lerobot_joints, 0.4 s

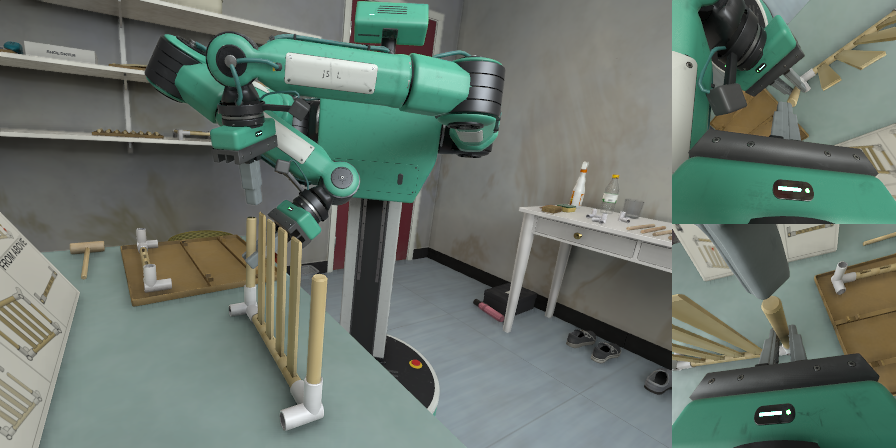R joints 102 19 -122 115 -119 104 -31, 557 -169 105, 48 -61 -63, -78 -63 1, 15. L joints 98 -9 -91 62 109 -98 152, 554 -169 215, -22 5 -97, 96 -17 -23, 0. Torso joints 553. Base. Camera 1106 66 327, -96 -16 -25, -18 98 7
{"right_j1.pos": 102.3, "right_j2.pos": 18.7, "right_j3.pos": -122.1, "right_j4.pos": 114.7, "right_j5.pos": -118.6, "right_j6.pos": 103.6, "right_j7.pos": -31.4, "right_grip.pos": 13, "left_j1.pos": 97.8, "left_j2.pos": -9.3, "left_j3.pos": -90.8, "left_j4.pos": 62.0, "left_j5.pos": 109.0, "left_j6.pos": -98.4, "left_j7.pos": 152.2, "left_grip.pos": 0, "t1.pos": 553.1, "forward.pos": 0.0, "left.pos": 0.0, "turn_left.pos": 0.0}

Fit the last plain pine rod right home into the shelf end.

{"right_j1.pos": 102.1, "right_j2.pos": 18.5, "right_j3.pos": -122.0, "right_j4.pos": 114.4, "right_j5.pos": -118.3, "right_j6.pos": 103.7, "right_j7.pos": -31.1, "right_grip.pos": 27, "left_j1.pos": 97.7, "left_j2.pos": -9.3, "left_j3.pos": -90.8, "left_j4.pos": 62.0, "left_j5.pos": 109.0, "left_j6.pos": -98.3, "left_j7.pos": 152.2, "left_grip.pos": 1, "t1.pos": 553.0, "forward.pos": 0.0, "left.pos": 0.1, "turn_left.pos": 0.0}
